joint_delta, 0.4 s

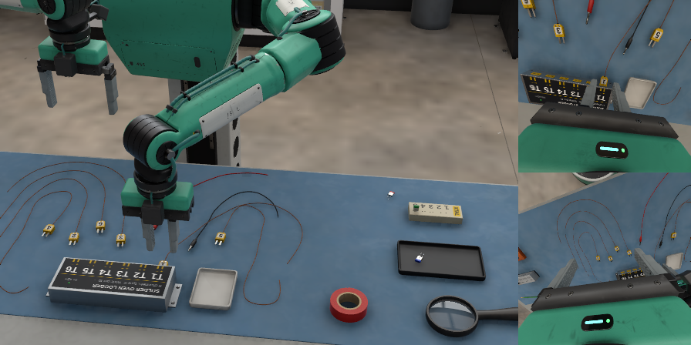R joints 112 17 -91 86 -69 96 -110, 578 -7 225, 0 0 -100, 0 100 0, 110. L joints 104 24 -113 64 110 -81 42, 747 194 66, -1 -1 -100, -11 99 -1, 30. Torso joints 533. Camera 1644 579 885, -80 -19 -57, -23 97 0

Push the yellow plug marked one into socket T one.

R500501500501500500500500 L536506524508509451506500
